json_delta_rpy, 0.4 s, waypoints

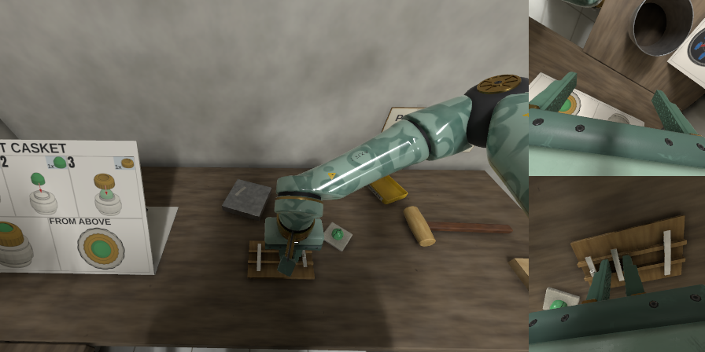R 383 -140 28, 0 0 -100, 28 96 0, 19. L 314 381 203, 1 0 -100, -5 100 0, 110. Base. Head -15 45. Camera 162 -21 532, 68 -18 -71, -26 -97 0

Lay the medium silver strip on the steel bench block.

{"right": {"position": {"x": 2.6, "y": 0.6, "z": 5.1}, "rotation": {"roll": 0.0, "pitch": 0.0, "yaw": -0.5}, "grip": 0.00}, "left": {"position": {"x": 0.4, "y": 0.1, "z": -0.2}}, "base": {"forward": 0.0, "left": -0.1, "turn_left": 0.0}}
